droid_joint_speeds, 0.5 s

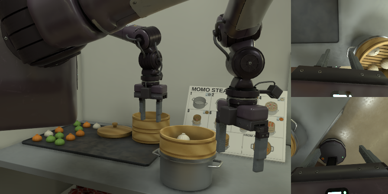R joints 113 39 -116 106 -75 14 154, 473 -177 182, 0 0 -100, 0 -100 0, 110. L joints 122 51 -124 117 -73 11 12, 435 233 183, 3 1 -100, 63 -78 1, 52. Torso joints 764. Base. Camera 61 -628 400, 37 92 -15, 93 -38 1

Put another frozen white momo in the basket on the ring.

[0.00, 0.00, 0.00, 0.00, 0.00, 0.00, 0.00, 0.00, -0.01, 0.63, -0.29, -0.08, 0.02, -0.36, -0.66, 0.53, 0.000, 0.000, 0.000, 0.000]
